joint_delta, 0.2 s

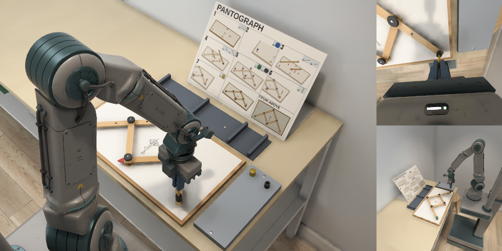R joints -26 9 -32 142 8 37 -8, 339 -23 915, -9 1 -100, -9 -100 0, 6. Torso joints 496. Camera -96 -452 1853, 49 44 -76, 65 -76 -2

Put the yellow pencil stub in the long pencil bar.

R504508503503509489491494
